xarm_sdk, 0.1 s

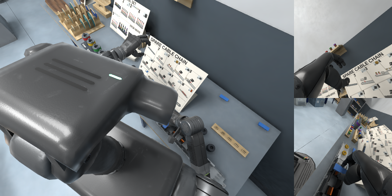R 257 -55 67, 1 0 -100, 33 94 0, 8, tips 15 30 124, 16 61 125, 6 45 63, -10 43 56, -22 42 50. L 469 200 330, 68 -19 -71, -68 18 -71, 41, tips 15 -19 124, 24 -75 125, 6 -74 125, -10 -40 66, -22 -39 59. Base. Camera 14 -88 817, 39 26 -88, 49 -87 -3
right.set_servo_cartesian([257.2, -54.9, 67.3, -179.9, 0.4, 160.4])
right.set_gripper_position(74)
right.move_thumb(15.4, 29.9, 124.0)
right.move_index(16.2, 61.1, 125.2)
right.move_middle(6.3, 45.4, 62.7)
right.move_ring(-10.0, 43.3, 55.6)
right.move_little(-22.0, 42.1, 50.5)
left.set_servo_cartesian([468.9, 200.5, 330.1, -134.9, -0.4, -105.5])
left.set_gripper_position(361)
left.move_thumb(15.3, -18.9, 124.1)
left.move_index(23.6, -74.8, 124.9)
left.move_middle(6.3, -74.4, 125.2)
left.move_ring(-10.2, -39.9, 66.0)
left.move_little(-21.7, -39.0, 59.4)
base.move(0.0, 0.0, 0.0)

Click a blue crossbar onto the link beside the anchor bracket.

right.set_servo_cartesian([257.6, -54.8, 66.3, -180.1, -0.1, 160.4])
right.set_gripper_position(0)
right.move_thumb(17.1, 48.4, 118.1)
right.move_index(18.5, 42.9, 118.3)
right.move_middle(6.2, 45.0, 63.1)
right.move_ring(-10.3, 42.6, 55.9)
right.move_little(-21.6, 42.1, 50.4)
left.set_servo_cartesian([468.8, 200.3, 330.1, -134.9, -0.4, -105.5])
left.set_gripper_position(363)
left.move_thumb(15.4, -18.4, 124.0)
left.move_middle(6.1, -75.2, 125.1)
left.move_ring(-10.3, -39.9, 65.2)
left.move_little(-21.6, -39.1, 59.6)
